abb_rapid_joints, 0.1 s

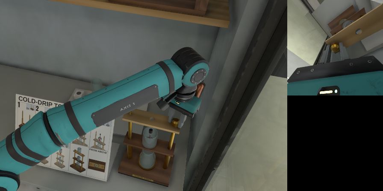R joints 46 19 59 0 102 -28, 596 -546 1119, -1 0 -100, 30 95 0, 27. Camera 96 -566 1691, 70 19 -69, 31 -95 5
MoveAbsJ [45.5,18.9,59.0,-0.2,102.1,-28.1], vmax, fine, tool0;
g_MoveTo 27.4;

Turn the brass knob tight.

MoveAbsJ [45.6,18.8,59.2,0.1,101.6,-61.0], vmax, fine, tool0;
g_MoveTo 37.4;
